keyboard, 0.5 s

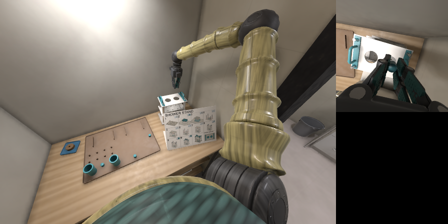R 66 490 854, -1 100 0, 95 1 31, 18. Base. Head -36 43. Camera 828, 0 68 73, 100 0 0

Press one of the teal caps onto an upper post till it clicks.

> d44 f29 w42 x18
